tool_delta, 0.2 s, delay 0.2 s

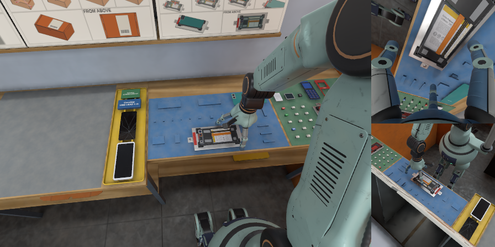R 208 615 355, 0 100 0, -10 0 99, 142, tips 0 -81 147, 70 40 147, -70 40 147. Base. Camera 1488, 0 85 53, 100 0 0

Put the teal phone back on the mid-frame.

R495511500500500494480t500514500i490494500m510494500
